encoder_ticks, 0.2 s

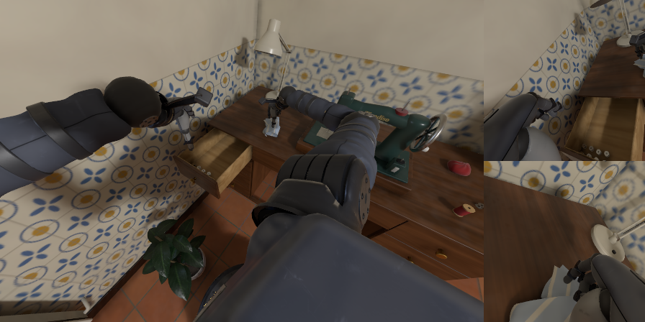R joints -33 74 29 72 61 -48 29, 390 -759 817, 0 0 -100, 68 -73 0, 43, tips 15 7 125, 15 87 126, 6 43 74, -10 40 66, -22 39 60. L joints 101 -9 -87 89 62 -59 65, 431 -283 1048, 6 -22 -97, -68 70 -20, 96, tips 15 12 123, 21 -106 124, 4 -106 125, -13 -107 122, -28 -104 102. Torso joints 640. Camera 95 -64 1348, 37 -53 -76, -82 -58 0
1678,2884,2383,2872,2739,1499,2380,43,15,7,125,15,87,126,6,43,74,-10,40,66,-22,39,60,3196,1945,1060,3061,2754,1372,2784,96,15,12,123,21,-106,124,4,-106,125,-13,-107,122,-28,-104,102,640

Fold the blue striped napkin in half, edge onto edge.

1700,2885,2333,2856,2741,1527,2388,44,15,7,125,15,87,126,6,43,75,-10,40,66,-21,39,59,3196,1945,1061,3061,2754,1372,2783,96,15,12,123,21,-106,124,4,-106,125,-13,-107,122,-28,-104,102,640
